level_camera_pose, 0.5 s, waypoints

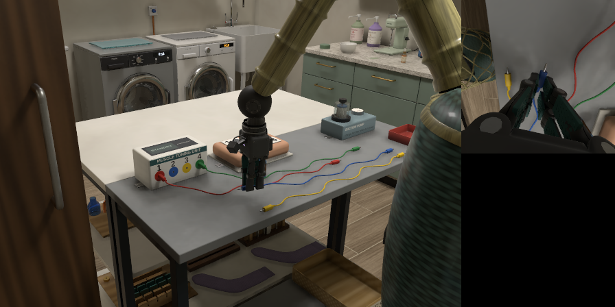R 64 561 1090, 1 100 1, -38 0 93, 11. Base. Camera 1478, 0 40 92, 100 0 0
R516640523501600501462500593011 B500500500

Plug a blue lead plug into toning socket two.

R495635525500600500522500597000
